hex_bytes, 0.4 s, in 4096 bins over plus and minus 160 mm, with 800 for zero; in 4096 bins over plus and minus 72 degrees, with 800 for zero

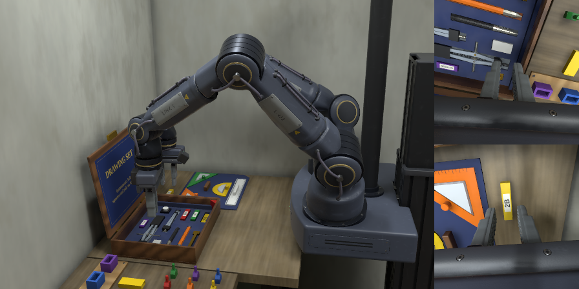R -176 642 1495, 0 100 1, -98 0 22, 28. L -181 574 1151, 0 100 0, -6 0 -100, 16. Base. Camera 695, -1 33 94, 100 3 0

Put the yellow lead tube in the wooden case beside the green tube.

80B80C97780880B800BF4800800800800800800DBE800800800
